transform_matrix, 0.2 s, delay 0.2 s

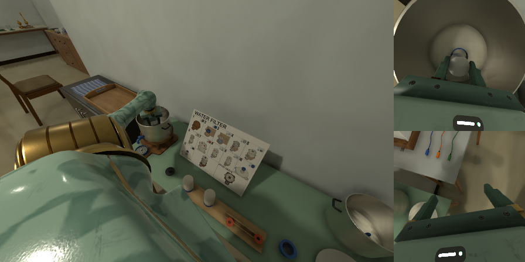R 336 -511 248, 42 -43 -80, -71 -70 1, 110. L 291 732 164, 10 24 -97, 94 -34 1, 44. Base. Head 52 44. Camera 93 64 731, 44 56 -70, 79 -62 0
right matrix: 0.566 -0.710 0.420 0.336 -0.565 -0.705 -0.430 -0.511 0.601 0.006 -0.799 0.248; gripper: 0.110
left matrix: 0.327 0.939 0.101 0.291 0.908 -0.342 0.241 0.732 0.261 0.013 -0.965 0.164; gripper: 0.044
base: 0.000 0.000 0.000
head: 0.905 0.776

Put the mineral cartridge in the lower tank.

right matrix: 0.566 -0.710 0.420 0.336 -0.565 -0.705 -0.430 -0.512 0.600 0.006 -0.800 0.248
left matrix: 0.326 0.940 0.101 0.294 0.909 -0.341 0.241 0.738 0.261 0.014 -0.965 0.162; gripper: 0.034
